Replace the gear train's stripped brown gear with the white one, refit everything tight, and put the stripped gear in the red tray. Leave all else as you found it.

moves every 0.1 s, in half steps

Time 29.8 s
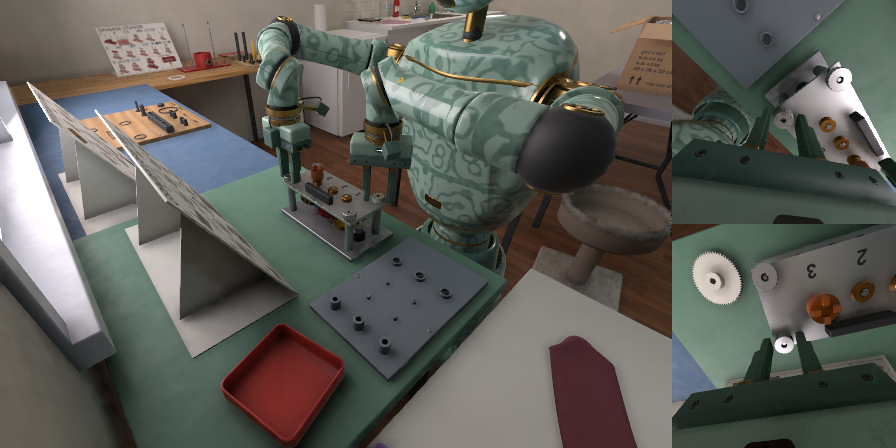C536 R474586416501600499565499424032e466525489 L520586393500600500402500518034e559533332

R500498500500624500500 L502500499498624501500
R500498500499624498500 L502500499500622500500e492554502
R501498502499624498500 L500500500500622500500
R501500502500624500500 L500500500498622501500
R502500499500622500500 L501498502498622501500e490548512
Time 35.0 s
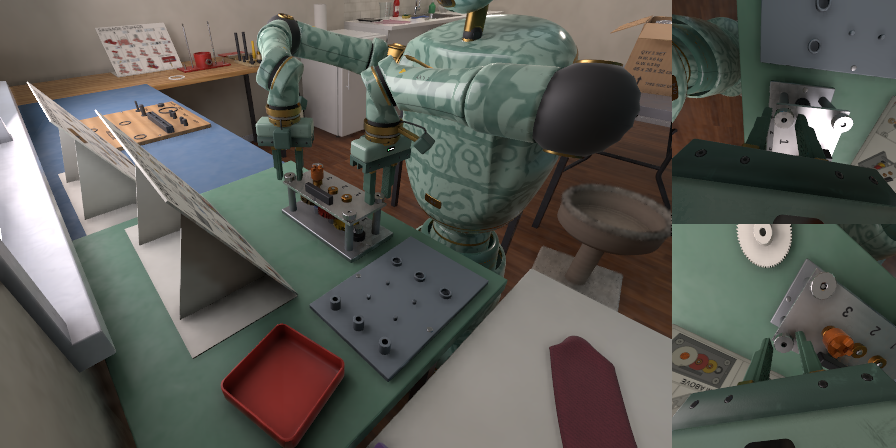C536 R473586416500600499600500492033e467523488 L520586393500600500418500442034e561522334

R501500502499624498500e498506501 L503500501498622501500
R501498502500624500500 L501498502500622500500
R501498502500624500500 L500498500500622500500
R500500500500622500500 L500500500498622501500e490554498
R502500499499624498500 L500500500498624501500
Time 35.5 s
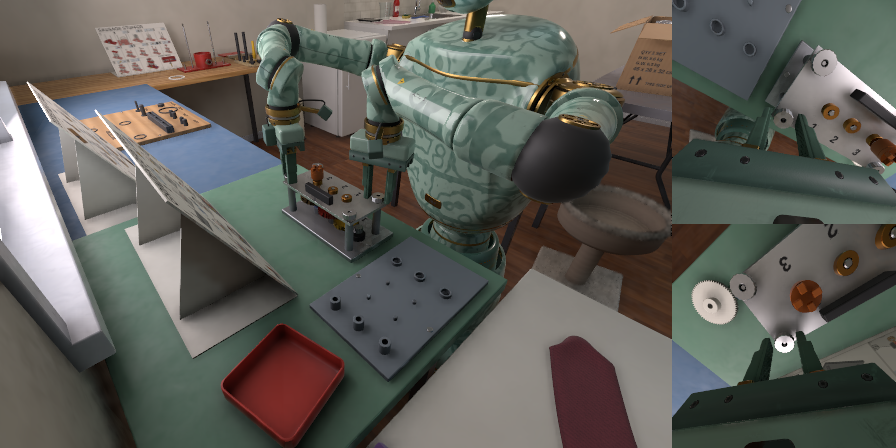C536 R473586416500600500536500407033e466526488 L520586393500600500412500548034e559535332

R502498499499624498500 L501500502499624498500
R501498502499622498500 L501500502499622498500
R501500502500624500500 L503500501498622501500e492554506
R501500502500624500500 L502500499498622501500
R502500499500624500500 L500500500500622500500
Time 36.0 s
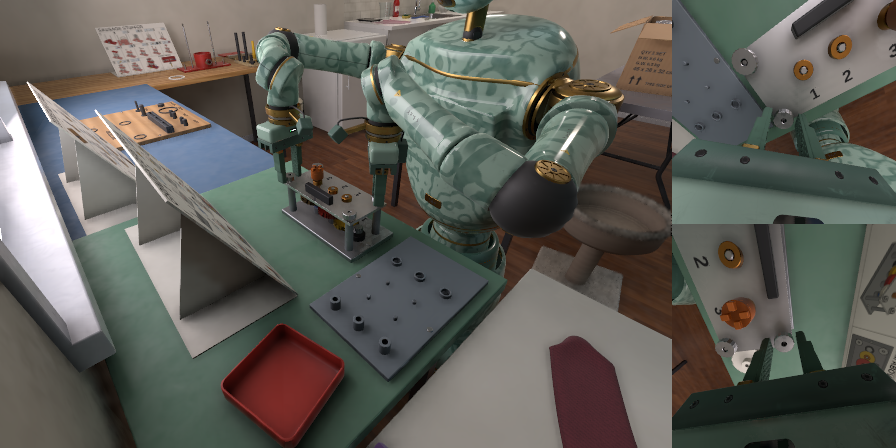C536 R473586416500600500432500427033e465530489 L520586393500600500504500600034e557548333

R500498500499608498487 L500500500500606500487e497518504
R502500499500524500500 L501500502500524500500
R500498500500432500500 L502498499500434500500
R500498500501386502500 L503498501500386500500
R503498501501376502493 L503498501500376500493
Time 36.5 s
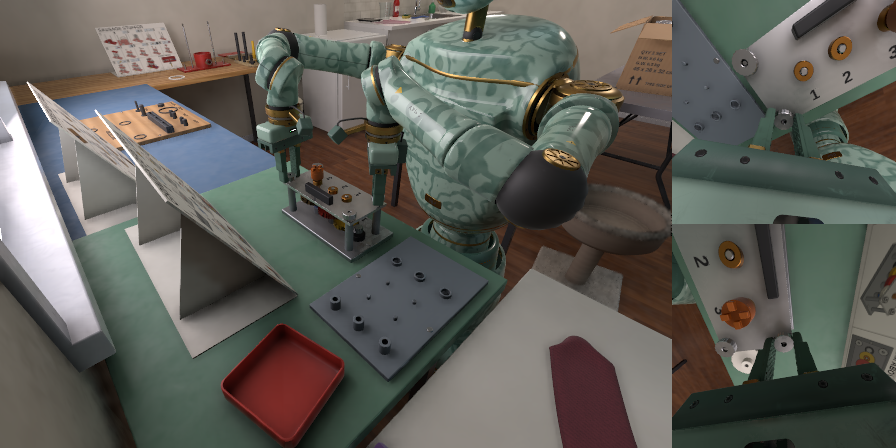C536 R473586416500600500432500426025e465531488 L520586393500600500504500600025e558545333

R503498501501376502504 L503498501500374500504
R503498501500374500500 L503498501500374500500e508450498
R503498501501376502500 L504498503500376500500
R503498501501376502500 L502498504500376500500
R501498502501378502500 L502498504502378499500
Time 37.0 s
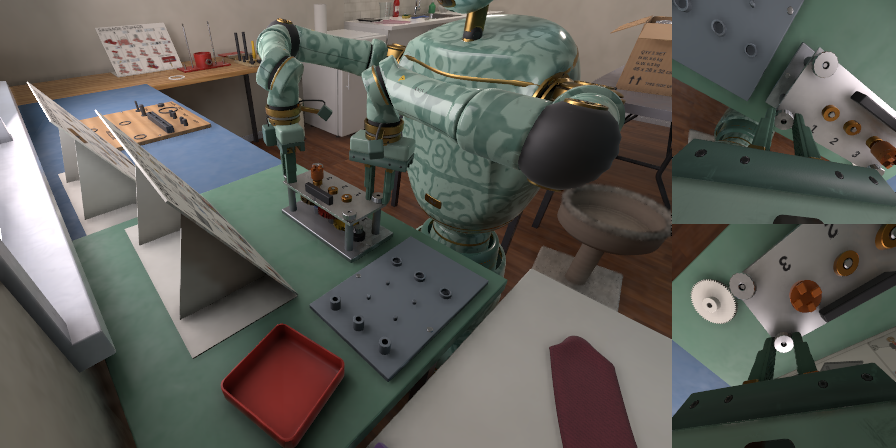C536 R473586416500600500548500412025e466526488 L520586392500600499407500536025e560531333

R501498502500376500500 L502498504502376499500
R501498502501376502500 L502498504500376500500
R501498502501376502500 L502498504500376500500
R501498502501376502500 L502498504501376502500
R501498502501378502500 L500498504501378502500
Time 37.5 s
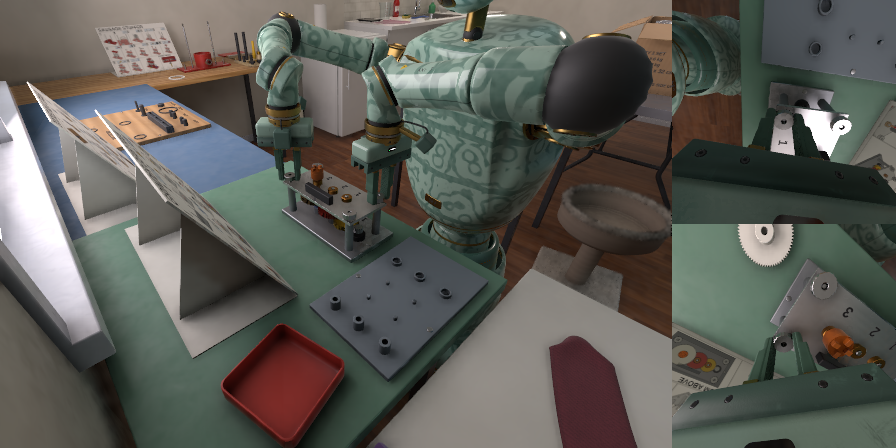C536 R473586416500600499600500494025e467522488 L520586392500600500420500440025e562517336

R501498502501378502500 L500500504500378500500e504456521
R501498502501376502500 L500500504500376500500
R501498502501376502500 L500500504500378500500
R501498502501376502500 L501500502500376500500
R501498502501376502500 L501500502501376502500
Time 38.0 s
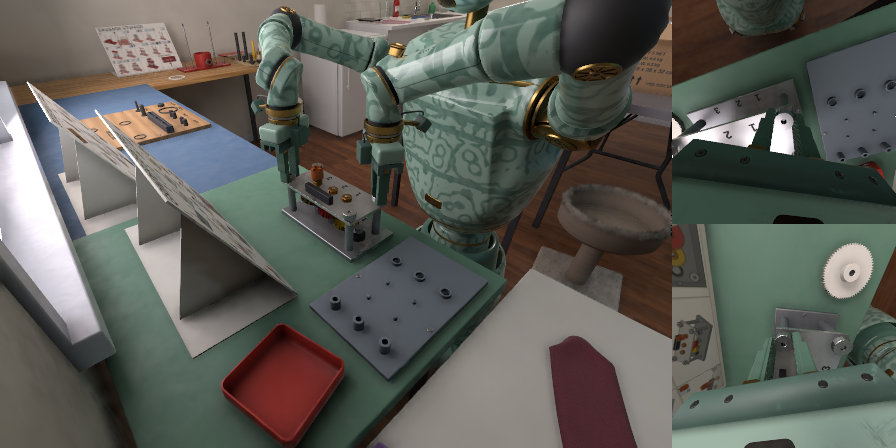C536 R474586416501600500539500592025e468520488 L520586392500600500530500405025e564504342

R501498502501376502500 L501500502498376501500
R501496502501378502500 L501498502498378501500e503464530
R499496503501376502500 L501498502498378501500e503482514
R500494500501376502500 L503496501500378500500
R501496502501386502500 L501496502500386500500
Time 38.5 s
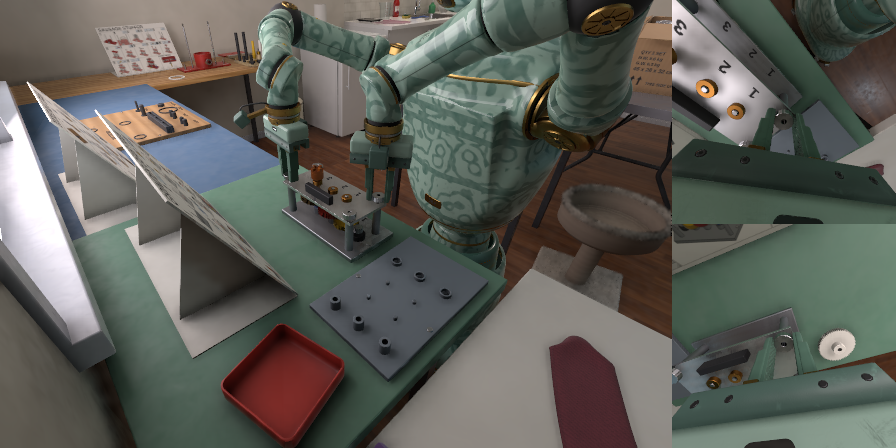C536 R473585416500600500435500576025e469517488 L520585393500600500599500484025e565495349

R501496502500428500500 L501496502500426500500
R501498502500472500500 Le502492508
R500498500
hold
hold
hold
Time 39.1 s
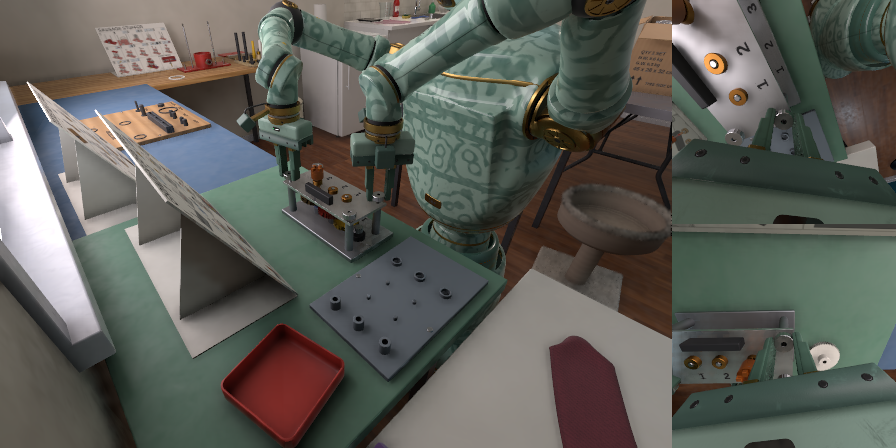C536 R473585416500600500420500560025e469516488 L520585393500600500600500506025e566492352

R500484500 L502482499
R496470502500508500500 L505468497500508500500
R482466509498536501500 L516468483498536501500
R467478514500568500500 L529480468500568500500
R454492516500592500500 L539494456500592500500
